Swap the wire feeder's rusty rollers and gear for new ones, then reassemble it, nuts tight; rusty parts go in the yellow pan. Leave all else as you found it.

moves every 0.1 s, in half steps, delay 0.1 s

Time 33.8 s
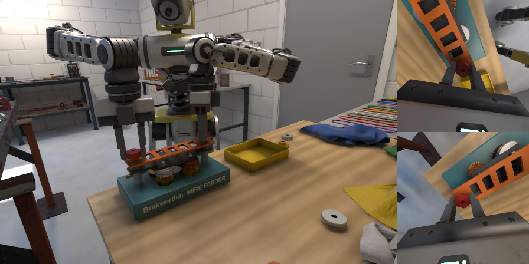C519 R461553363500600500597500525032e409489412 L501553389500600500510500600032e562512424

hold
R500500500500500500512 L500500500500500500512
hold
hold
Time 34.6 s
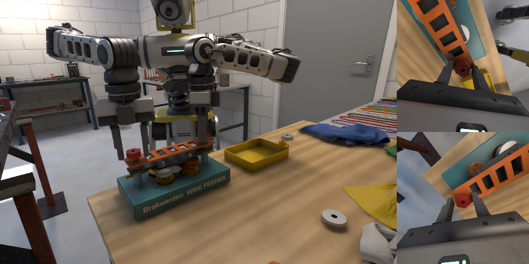C519 R461553363501600500597499522044e409489412 L501553389500600500514500599044e562512424

R501500502500580500500 L500500500500580500500e504486498
R501500502500604500500 L500500500500604500500
R500500500500614500500e504490500 L500500500500614500500
R501500497500616500500 L500500500500616500500
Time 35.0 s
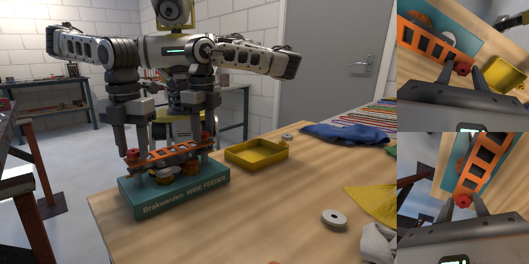C519 R461553363500600500591500459044e409488412 L501553389500600500570500571044e563509423

R500500500500616500500 L500500500500616500500
R500500500499616498500 L500500500500616500500
R500500500499616498500e503486501 L500500500500616500500e504486498
R500500500502616499500 L500500500500616500500
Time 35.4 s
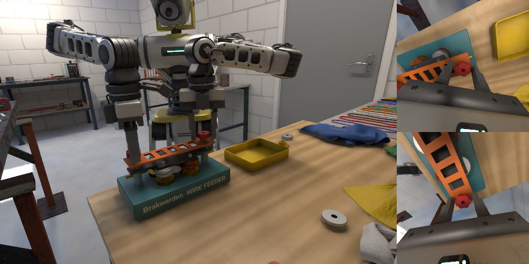C519 R461553363500600499528499404044e409486412 L501553389500600500600500492044e563508423

R500498500500616500500 L500498500500616500500
R500500500500616500500 L500500500500616500500
R500500500500616500500 L500500500500616500500
R500500500500616500500 L500500500499616498500e502488499
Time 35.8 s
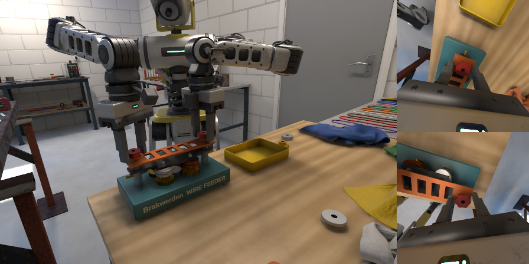C519 R461553363500600500435500424044e411484413 L501553389500600500548500412044e564506423

R500500500500616500500 L500500500499616498500
R498500501500616500500 L500500500500616500500
R500500500500616500500e507486501 L500500500500616500500
R500500500500616500500 L500500500500616500500
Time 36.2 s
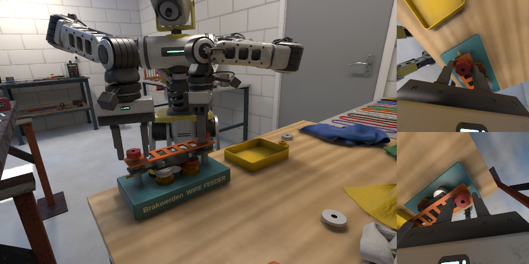C519 R461553363499600500401500490044e411482413 L501553389500600500475500403044e564504423

R500498500500616500500 L500500500500616500500
R500500500500616500500 L500500500500616500500
R500500500500616500500 L500500500500616500500e502488499
R500500500500616500500 L500500500500616500500
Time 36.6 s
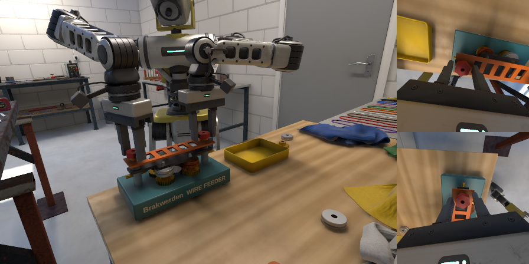C519 R461553363500600500436500577044e413479413 L501553389500600500405500467044e564502423

R500500500500616500500e511480503 L500500500500616500500
R502500499500612500500 L500500500500612500500
R500500500500592500500 L500500500500592500500
R500500500500566500500 L500500500500566500500
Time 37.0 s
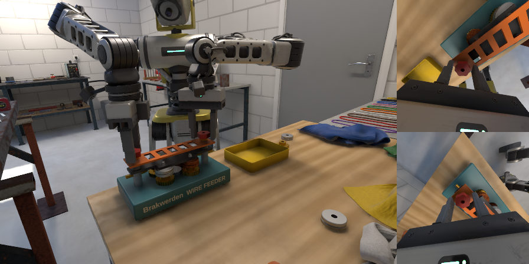C519 R461553363500600500510500599044e415476414 L501553389500600500411500545044e564501423

R500500500500536500500 L500500500500536500500
hold
hold
R500500500500500500460 L500500500500500500460
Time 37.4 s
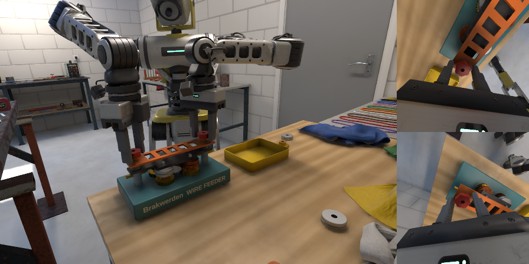C519 R461553363500600500526500596044e415475414 L501553389500600500419500559044e564501423

R500500500500500500460 L500500500500500500460
R500500500500500500460 L500500500500498500465
hold
R500500500500496500500 L500500500500496500500
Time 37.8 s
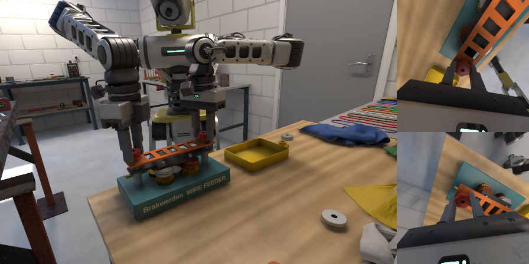C519 R461553363500600500527500596032e415475414 L501553389500600500419500558032e564501423

R500500500500474500500 L500500500500478500500
R500500500500450500500 L500498500500452500500
R500498500500420500500 L500498500500422500500e500500500
R500498500500396500500 L500498500500400500500
